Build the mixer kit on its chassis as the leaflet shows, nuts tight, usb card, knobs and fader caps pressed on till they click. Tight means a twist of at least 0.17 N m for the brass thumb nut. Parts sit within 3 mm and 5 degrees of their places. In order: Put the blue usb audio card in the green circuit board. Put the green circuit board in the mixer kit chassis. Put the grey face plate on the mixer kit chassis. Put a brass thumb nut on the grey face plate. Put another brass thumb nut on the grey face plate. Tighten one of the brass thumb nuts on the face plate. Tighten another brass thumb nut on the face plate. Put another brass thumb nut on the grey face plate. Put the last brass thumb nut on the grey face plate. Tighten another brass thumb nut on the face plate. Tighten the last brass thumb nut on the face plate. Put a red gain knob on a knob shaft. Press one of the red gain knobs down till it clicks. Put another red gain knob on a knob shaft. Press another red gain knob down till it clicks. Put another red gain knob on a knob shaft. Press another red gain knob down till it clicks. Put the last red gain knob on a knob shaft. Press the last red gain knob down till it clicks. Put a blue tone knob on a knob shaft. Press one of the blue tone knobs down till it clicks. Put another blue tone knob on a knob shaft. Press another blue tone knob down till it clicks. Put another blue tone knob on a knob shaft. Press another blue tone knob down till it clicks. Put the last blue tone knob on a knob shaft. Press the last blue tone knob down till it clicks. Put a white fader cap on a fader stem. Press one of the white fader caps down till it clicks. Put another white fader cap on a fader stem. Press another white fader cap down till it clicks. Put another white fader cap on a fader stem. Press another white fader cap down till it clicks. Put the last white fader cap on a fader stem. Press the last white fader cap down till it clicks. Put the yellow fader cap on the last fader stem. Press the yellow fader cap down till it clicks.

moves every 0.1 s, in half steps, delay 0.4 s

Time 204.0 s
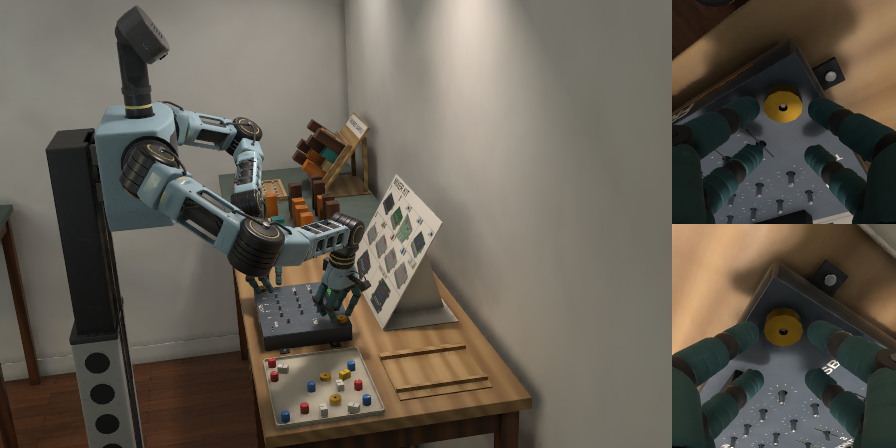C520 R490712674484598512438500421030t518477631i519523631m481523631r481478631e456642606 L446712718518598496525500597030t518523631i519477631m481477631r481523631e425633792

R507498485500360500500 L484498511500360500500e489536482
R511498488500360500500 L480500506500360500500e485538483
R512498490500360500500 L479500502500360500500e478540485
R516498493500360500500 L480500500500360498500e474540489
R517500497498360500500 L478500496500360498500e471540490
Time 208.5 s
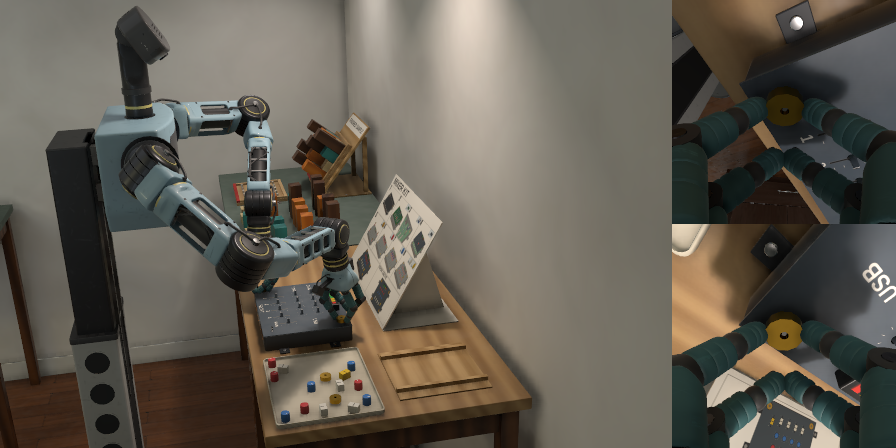C520 R496713675512598515426499567019t518482631i519518631m481507628r481494628e449648602 L440713715494598481595500469019t518518630i519483631m481493627r481507627e433616787

R499500496498540500500t500499500i500501500m500501500r500499500 L497500504502536500500t500501500i500499500m500499500r500501500e521468466
R498500498498516500500t500497500i500503500m500503500r500497500 L498500502t500503500i500497500m500497500r500503500
R498498502500496500500t500495499i500505500m500505500r500495500 L500498500500496498500t500505500i500496500m500495500r500505500
R499496506500464500500t500494500i500505500m500511502r500489502 L500498498500468500500m500496500r500504500e491510516
R496494509500434500500t500498500i500503500m500512503r500488503e507480483 L503496495500436500500t500500499
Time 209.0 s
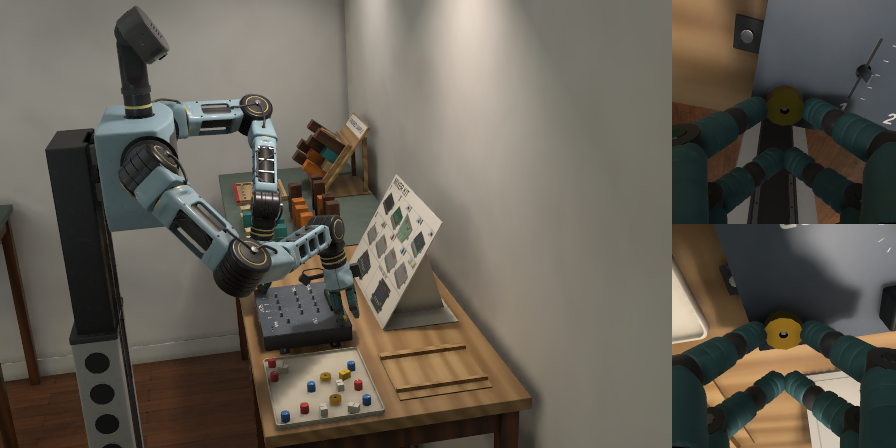C520 R498713672519598500502499600020t518482631i519518631m481507628r481493628e448653606 L437713717481598492539500408020t518519631i519482631m481493627r481507627e436614782

R493494513500402500500m500510502r500490502e511472478 L504496491500402500500t500499500m500493502r500507502
R491494515500378500500i500499499r500493501 L508494489500378500500i500499500m500491503r500509503e471534545
R487496514500366500500m500504501 L512496490500366500500t500501501m500491503r500509503e465544550
R485496513502362500500 L513498495500360500500m500493502r500507502
R484498509500360500500 L516500499500360500500
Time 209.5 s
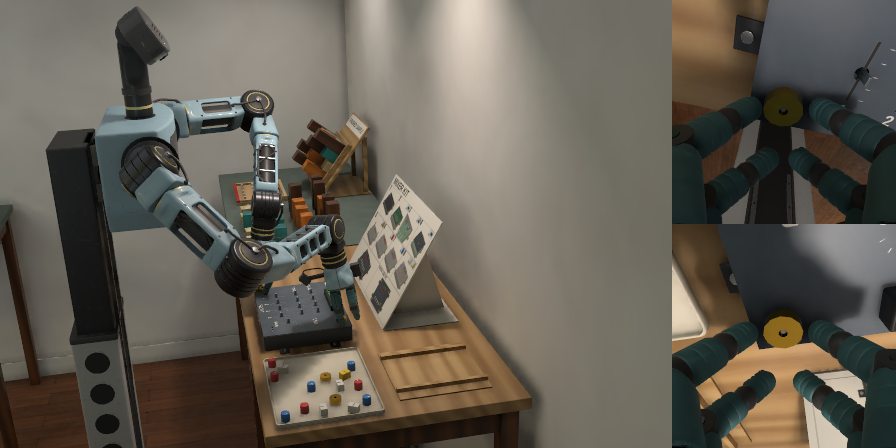C520 R498713672519598502490500599032t518476631i519524632m481516629r481484630e448652606 L438713717483598490550500413029t518523631i519478631m481489627r481511627e437612781

R482498507500360500500 L516500501500360500500
R481498502500360500500 L515500505500360498500
R480498498502360500500 L513500509500358498500
R481500494502358500500 L510500512498358498500
R481500492500358500500 L509500514498358498500
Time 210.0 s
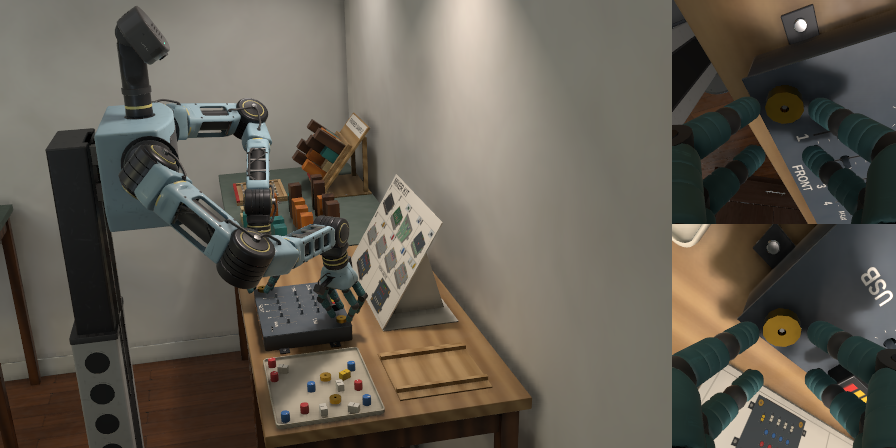C520 R495712676508598517409500542030t518477631i519523631m481523631r481477631e451646602 L441712715499598481600500498030t518523631i519477631m481478631r481522631e431620790

R486498489500360500500 L505500515500360498500
R489498485500360500500 L501498516500360500500e493546482
R491498482500360500500 L496500518500360500500e494544480
R495498483500360500500 L493500517500360498500e492544480
R500498482500360500500 L489500516500360498500e490544478
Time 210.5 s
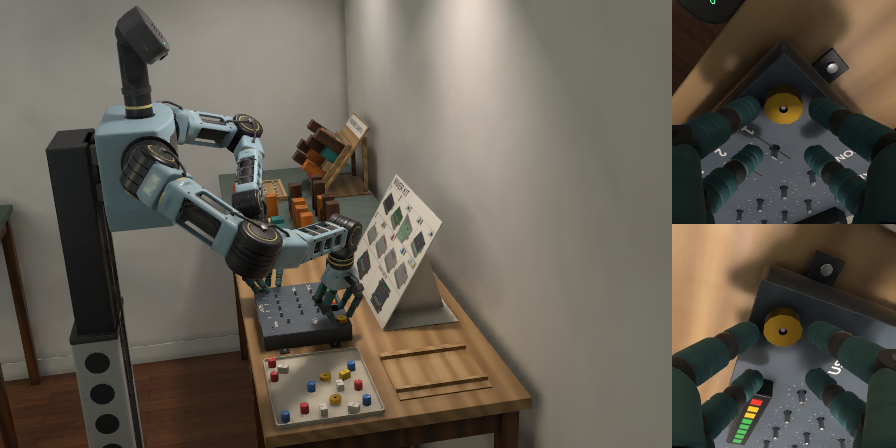C520 R491712675488598515422500437030t518477631i519523631m481523631r481477631e455642605 L445712717517598491545500589030t518523631i519477631m481477631r481522631e425631792

R504498482500360500500 L485498513500360498500e492536478
R507498485500360500500 L484500511500360500500e489536482
R511498488500360500500 L480500506500360500500e485538483
R512500490500360500500 L479500504500360500500e478542485
R516498493500360498500 L480500500502360498500e474540489
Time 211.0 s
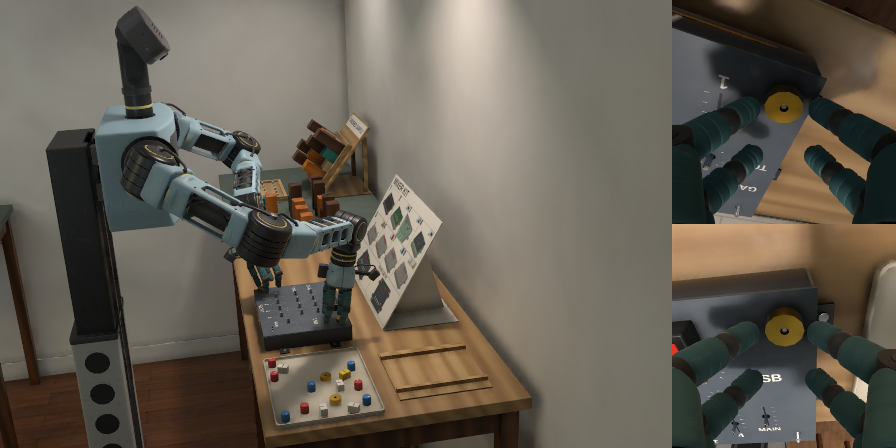C520 R489712671481598496522500402030t518477631i519523631m481523631r481477631e459639611 L445712721515598512440500580030t518523631i519477631m481477631r481522631e423642788

R515498497500360498500 L481500494502360500500e469540490
R514498501500360500500 L482500490500360500500e467538493
R515502505498360500500 L484502489500362500500e462536496
R513504509498364500500t500505500i500496500m500495500r500504500 L486504487502364498500t500495500i500505500m500504500r500496500e460534498
R510504510500382500500 L490506488502382498500e464528499
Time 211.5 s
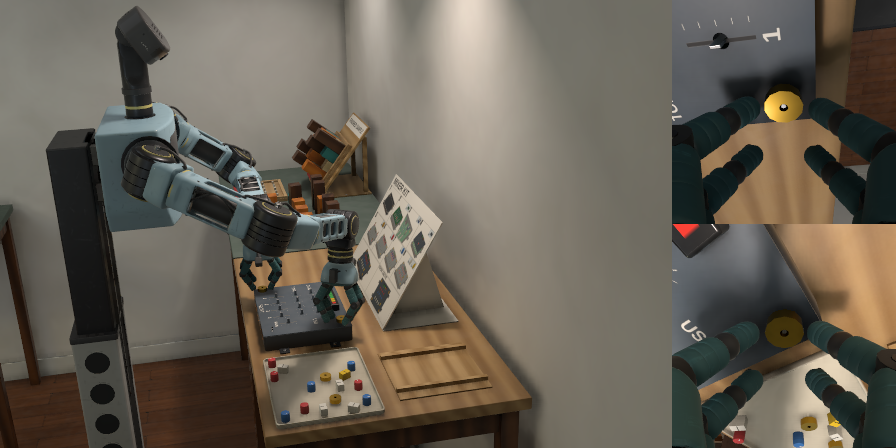C520 R493712668495598481597500477030t518477631i519523631m481523631r481477631e462635613 L441712723496598519402499481030t518523631i519477631m481477631r481522631e419651785

R507502507500406500500t500505500m500495500 L494504489500406498500t500494500i500505500m500504500r500496500
R503500505500442500500t500505500i500496501m500495500r500504501 L495502493500444500500t500495500i500505500m500504500r500496500
Rt501500500i500496501m500496500r500504501 Lt501500500m500504500r500496500
Rt500499500i500501500r500504500 L498500500500494500500t500497498i500505498m500503499r500497499
Rt500504498i500495498m500496498r500503498 Lt500493497i500510496m500507497r500493497
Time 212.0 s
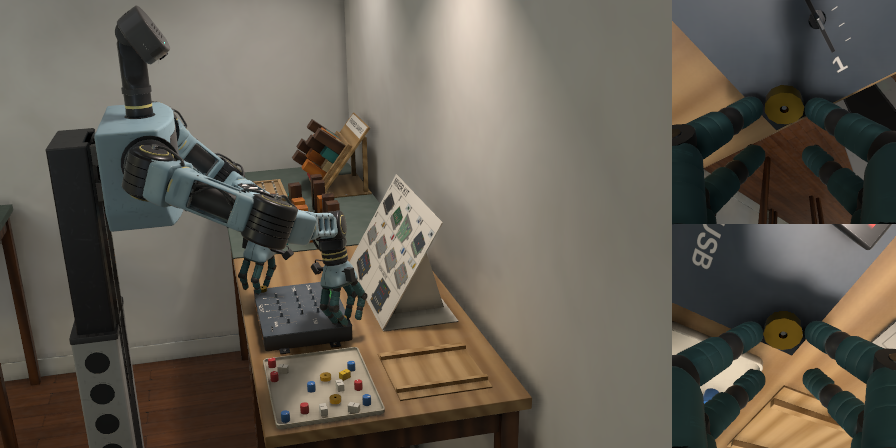C520 R497713669515598487567500574024t518480631i519520631m481520631r481480631e462631610 L437713720481598506470500405023t518520631i519480631m481480631r481520631e411659784

Rt500509497i500490496m500491496r500508496 Lt500489496i500515494m500512495r500488495
R498498500500506500500t500512496i500485494m500487494r500512495 L498500500500504500500
R496498497500528500500t500510497r500510496 L499500504500528500500t500489496i500515494
R493498496500556500500t500510497i500485495m500494498 L500500508500558500500r500497499
R489498494500592500500 L504500511500592500500t500490497
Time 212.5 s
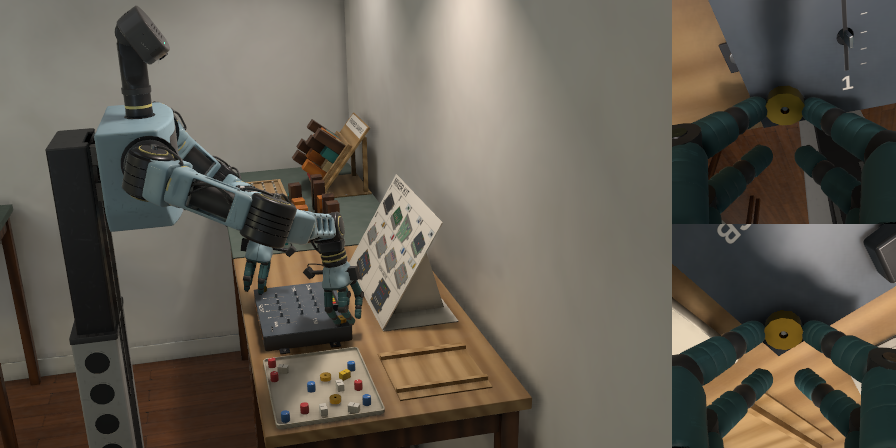C520 R498713670517598491546500589021t519481631i519519631m481515631r481485631e462630609 L437713719480598501494500400019t518518631i519483631m481485630r481515630e408661784

R485498491500620500500 L507500514500618500500
R483498494500634498500 L509500514498634500500e542464502
R480500496500640500500 L512500511498640500500e542460506
R480500500500640500500 L515500507500642500500e538460506
R479500504500640500500 L518500504500640500500e533460507
